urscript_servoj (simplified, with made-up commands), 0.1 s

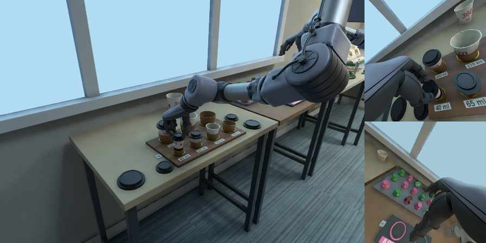R joints -14 43 135 26 -78 30, 403 -361 279, 0 0 -100, 100 0 0, 96, tips 15 -12 123, 26 105 124, 5 106 125, -16 106 122, -40 102 103. L joints -28 44 103 18 -39 38, 356 502 100, 0 -1 -100, -96 -26 1, 30, tips 15 -22 125, 22 -64 124, 5 -70 126, -12 -42 56, -28 -40 51. Torso joints 603. Base. Camera -235 973 514, 69 -58 -44, -64 -77 0
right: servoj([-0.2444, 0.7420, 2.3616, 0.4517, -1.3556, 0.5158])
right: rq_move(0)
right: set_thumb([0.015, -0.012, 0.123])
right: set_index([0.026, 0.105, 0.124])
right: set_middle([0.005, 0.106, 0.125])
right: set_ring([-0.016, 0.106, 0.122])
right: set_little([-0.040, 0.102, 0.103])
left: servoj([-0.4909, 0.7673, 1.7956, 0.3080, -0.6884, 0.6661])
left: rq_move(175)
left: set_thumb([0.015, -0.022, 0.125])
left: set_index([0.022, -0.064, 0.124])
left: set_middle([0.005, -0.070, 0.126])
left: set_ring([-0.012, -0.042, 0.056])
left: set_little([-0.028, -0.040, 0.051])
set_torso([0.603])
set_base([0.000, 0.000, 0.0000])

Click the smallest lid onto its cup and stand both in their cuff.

right: servoj([-0.2451, 0.7456, 2.3619, 0.4529, -1.3542, 0.5182])
left: servoj([-0.4763, 0.7432, 1.7750, 0.3079, -0.6834, 0.6388])
left: rq_move(214)
left: set_thumb([0.016, -0.032, 0.123])
left: set_index([0.022, -0.061, 0.124])
left: set_middle([0.005, -0.064, 0.124])
left: set_little([-0.027, -0.040, 0.051])
